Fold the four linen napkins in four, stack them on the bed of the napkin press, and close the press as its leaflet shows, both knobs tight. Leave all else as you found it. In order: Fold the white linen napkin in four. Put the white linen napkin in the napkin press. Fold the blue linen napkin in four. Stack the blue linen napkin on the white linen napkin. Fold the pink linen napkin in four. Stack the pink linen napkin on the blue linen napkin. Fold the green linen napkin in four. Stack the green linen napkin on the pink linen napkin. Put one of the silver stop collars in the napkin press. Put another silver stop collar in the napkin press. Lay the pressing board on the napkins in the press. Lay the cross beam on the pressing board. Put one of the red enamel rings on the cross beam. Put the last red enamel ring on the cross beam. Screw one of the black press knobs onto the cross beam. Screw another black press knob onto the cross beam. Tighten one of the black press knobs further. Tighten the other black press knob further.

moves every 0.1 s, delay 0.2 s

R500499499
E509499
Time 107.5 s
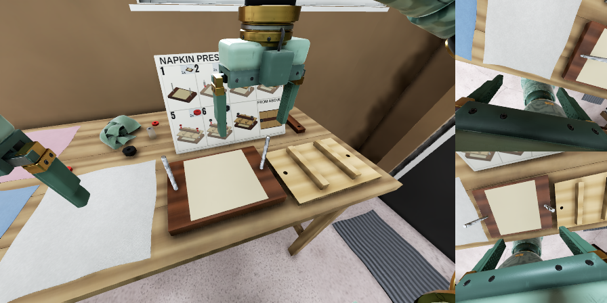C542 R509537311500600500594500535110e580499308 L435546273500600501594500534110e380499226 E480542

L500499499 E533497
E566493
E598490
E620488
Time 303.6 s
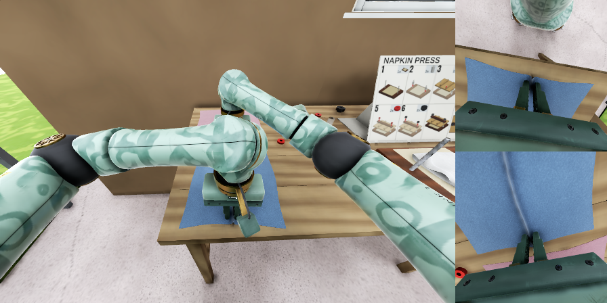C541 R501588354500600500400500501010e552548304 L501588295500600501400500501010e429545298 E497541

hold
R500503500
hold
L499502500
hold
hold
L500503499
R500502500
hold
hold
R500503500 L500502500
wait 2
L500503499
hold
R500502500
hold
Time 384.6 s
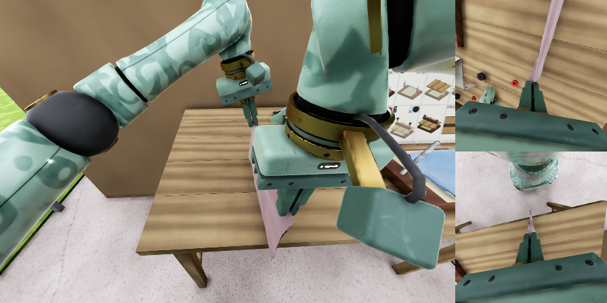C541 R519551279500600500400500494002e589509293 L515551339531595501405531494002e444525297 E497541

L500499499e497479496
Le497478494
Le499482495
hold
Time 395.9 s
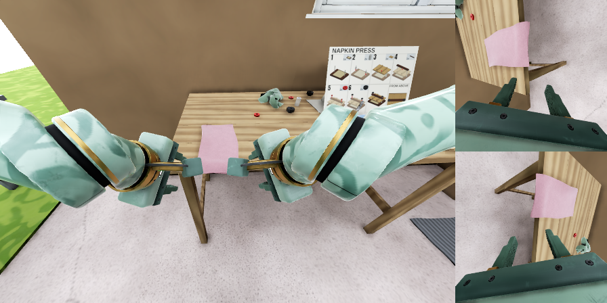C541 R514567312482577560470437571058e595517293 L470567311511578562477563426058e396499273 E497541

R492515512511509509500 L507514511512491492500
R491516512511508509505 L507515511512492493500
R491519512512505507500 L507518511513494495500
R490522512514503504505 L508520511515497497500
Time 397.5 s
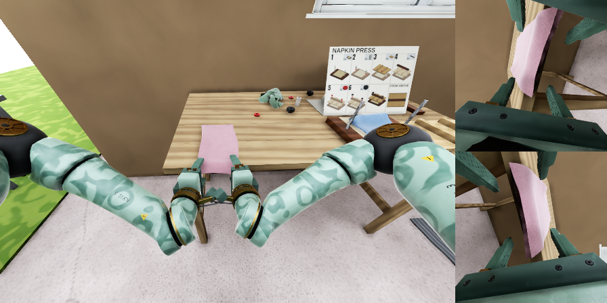C541 R501592338481527594499404528076e573543303 L477591335509528596502596472064e413535294 E497541

R501497498500499500496 L500498500500500500497
R502494497500499499489 L500496500
R503491496 L500493499500500500497
R503488496500500500491e502492499 L500491499500500500494
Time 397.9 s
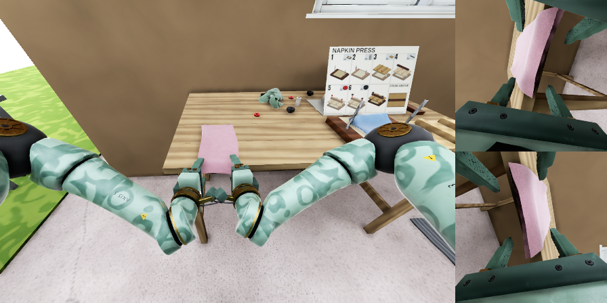C541 R501591338480527594498404528065e574542303 L477590335509527596502596472061e413535294 E497541

R502487496 L500489499
R501488497500500500492 L500489499501500500493
R500492498 L500492499
R500497498501500500491 L500496499500500500490
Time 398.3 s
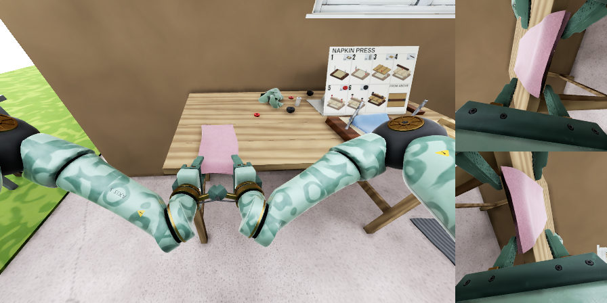C541 R502587336480528594498404528048e576538303 L477587335509527596501596472048e412533294 E497541

R500499498 L500499499
R500500498500500500490 L500500498500499500491
R500501498 L500501498
R500501497500500500491 L500501498500500500491
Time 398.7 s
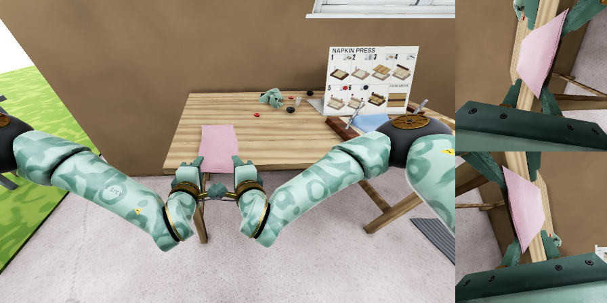C541 R502585336480527594498404527039e576538303 L477585335509527596501596473038e412532294 E497541

R500501497 L500501498
R500501498500500500489 L500502497500500500489
R500502497 L500503497
R500503497500500500491 L500503497500500500491
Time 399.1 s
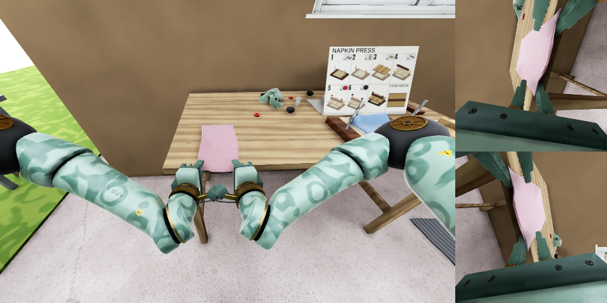C541 R502586335480527594498404527009e576540303 L477586334508527596502596472009e412534294 E497541

R500503497 L501503498
L501502498
R500502499
hold
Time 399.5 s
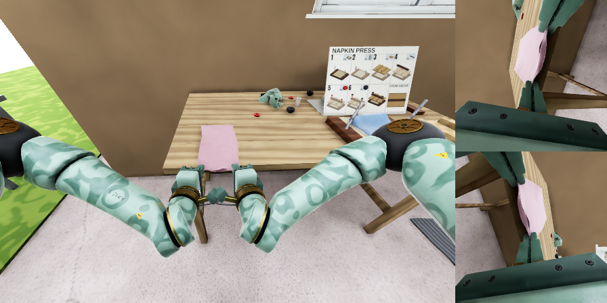C541 R503587334480527594498404527002e575541303 L478587334508527596502596473002e412535294 E497541

hold
hold
hold
R500495501496500500500 L500494501497500500500e499487499
R500487504492501499500 L499487502493500500500e496473497
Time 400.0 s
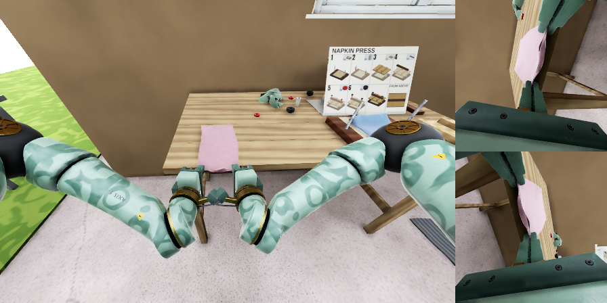C541 R502587334480526594498404527002e575541303 L478587334508527596502596473002e412535294 E497541

R500477505489501499500e505467497 L499478503489500500500
R500472505487501500500e509461495 L499471503487500499500
R500468503487500500500 L500468501487500499500
R500468500488500499500 L500468500488500499500
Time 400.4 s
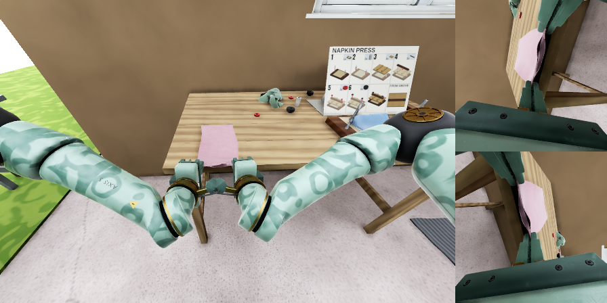C541 R502580336482538590498408539002e578529302 L477580335508538592502592462002e409521291 E497541

R500467499488500499500 L501468499488500499500
R500467499488500500500 L500467499488500500500
R500468499488500500500 L500467499489500500500
R500468499489500499500 L501468498489500499500
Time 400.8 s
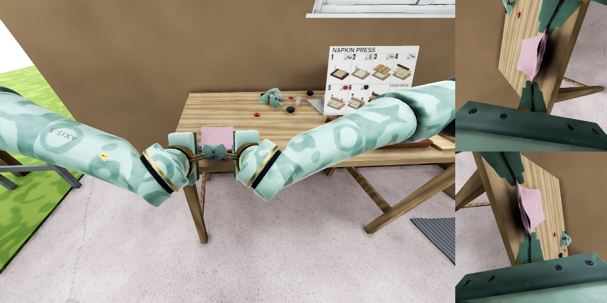C541 R502566336482555581497417556002e583515297 L477566335509555583503583445002e405507284 E497541

R500468499489500499500 L500469498488500499500
R499468498488500500500 L500469498488500499500
R499469498489500500500 L501469498489501499500
R500469497491500500500 L501469497491500499500
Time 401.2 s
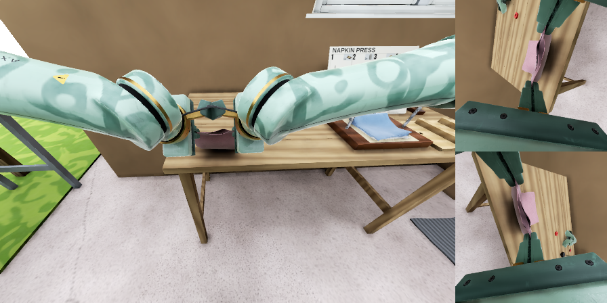C541 R502552336483569570496428569002e584506293 L477552334510569572504572431002e403498277 E497541

R501469494492500500500 L500469494492500500500
R501468492493500500500 L501469492493500500500
R501468490493500499500 L502469490493500500500e506483489
R501469488493501499500 L501469488493500500500e506484489
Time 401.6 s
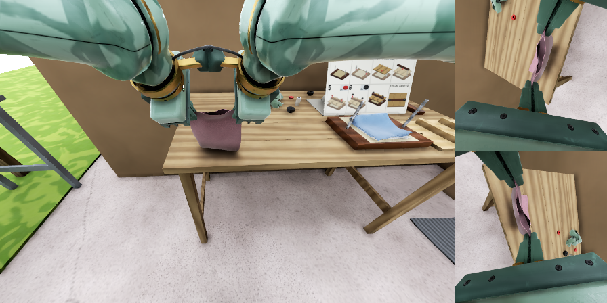C541 R503538334482578560496439579002e584498289 L478538332511578562504562422002e403492273 E497541

R502470486493501500500 L502470486493500500500e504492495
R502471485493500500500 L502471485493500500500e504498501
R502472485493500500500 L502473484493500500500e505497501
R502474483494500499500 L502474483493500500500e506496500
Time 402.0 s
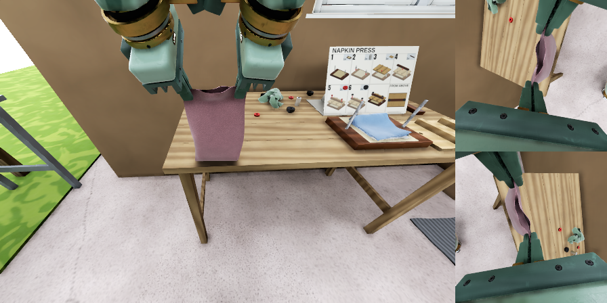C541 R503526329483584552496446584002e582492286 L478526328511583554504554416002e405488270 E497541

R502476481494500499500e496490493 L503476482494500500500e507497501
R503478480494500500500e496494495 L503478481494500500500e506497501
R503480478494500500500e498495496 L503480478494499500500e505495497
R503482475495500499500e498494494 L503482475495499500500e505494496
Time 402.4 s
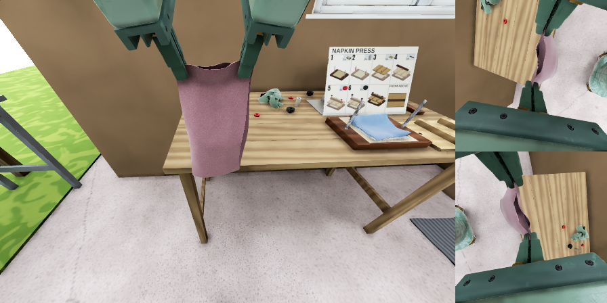C541 R504515322484588544495455589002e581487282 L479515321512588546504545411002e408487271 E497541

R502486478496500499500e498495495 L503486478496500500500e503494496
R502490484497500500500e499498499 L502490483e502496497
R501495492e499500501 L501495491498500500500e501499499
hold
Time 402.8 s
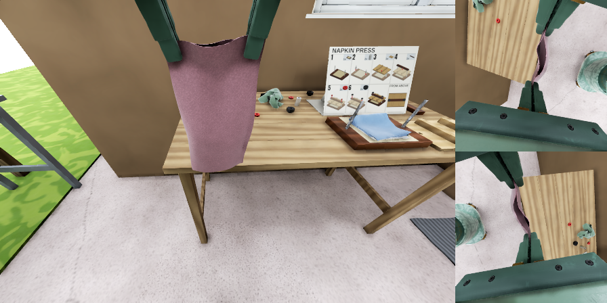C541 R505506311484592537495462592002e580484279 L481506310512592538505538408002e410484269 E497541

hold
hold
hold
hold
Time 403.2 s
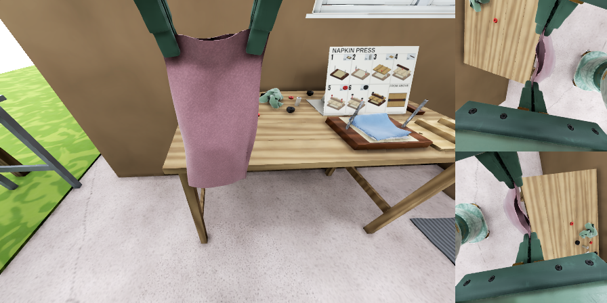C541 R506506310484592536495463593002e580484279 L481506308512592537505537407002e410484269 E497541

R500500499
B501497500
B502492500
B503486500
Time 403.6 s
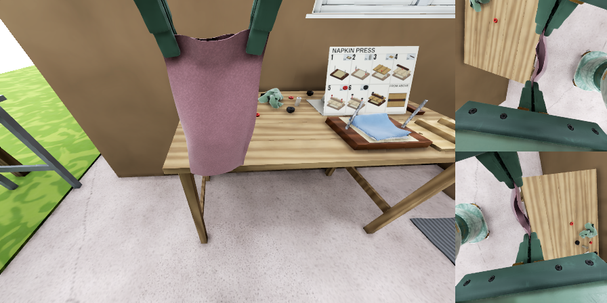C541 R506506310484592536495463593002e580484279 L481506308512592537505537407002e411484269 E497541

B505479500
B507472501
B509466501
B510461501
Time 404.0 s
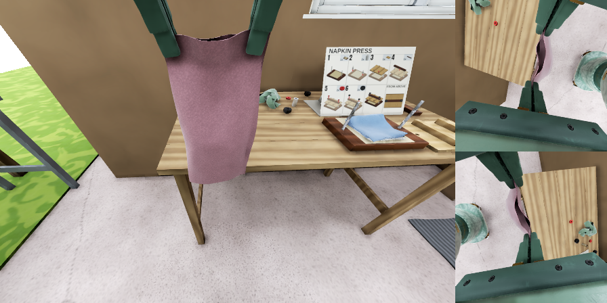C541 R506506310484592536495463593002e582484280 L481506308512592537505537407002e412484270 E497541

B511455501
B512450501
B513446501
B515443501
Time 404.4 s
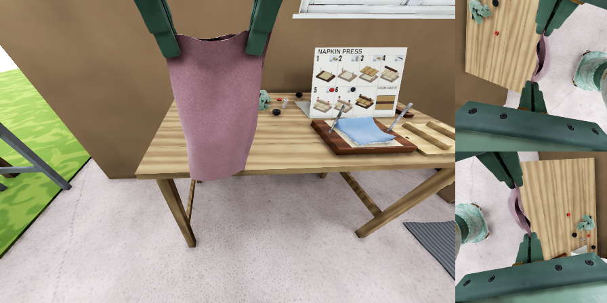C541 R506506310484592536495463593002e583484280 L481506308512592537505537407002e413484270 E497541

B516439501
B516436501
B516434501
B517432501
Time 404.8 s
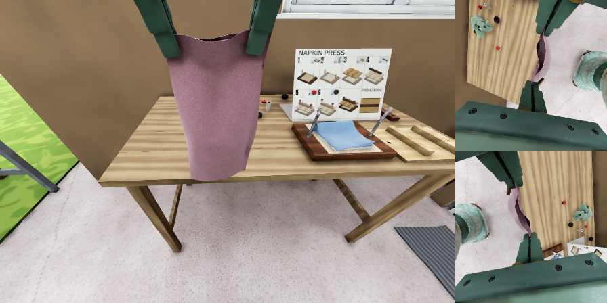C541 R506506310484592536495463593002e584484280 L481506309512592537505537407002e414484270 E497541

B517432501
B517431501
B517432501
B517433501
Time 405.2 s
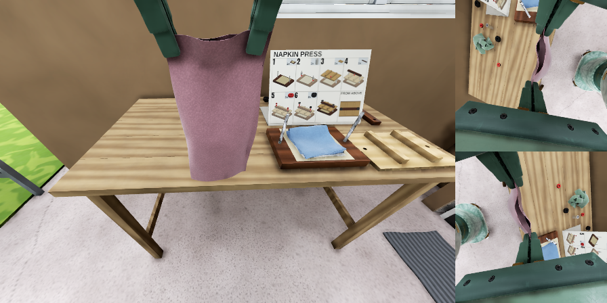C541 R506506310484592536495463593002e584484280 L481506308512592537505537407002e414484270 E497541

B517435501
B516437502
B515441501
B514443501
